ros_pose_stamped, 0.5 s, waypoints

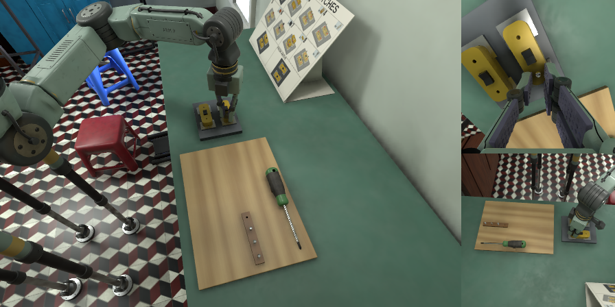R 687 154 56, 0 0 -100, 94 -34 0, 16. Camera 651 -358 552, 5 58 -81, 99 -11 -2
pose: {position: {x: 0.6874, y: 0.1544, z: 0.0560}, orientation: {x: -0.817, y: -0.577, z: -0.002, w: 0.000}}
gripper: {position: 0.0160}

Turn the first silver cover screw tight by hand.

pose: {position: {x: 0.6884, y: 0.1539, z: 0.0552}, orientation: {x: -0.759, y: -0.651, z: -0.001, w: -0.001}}
gripper: {position: 0.0000}
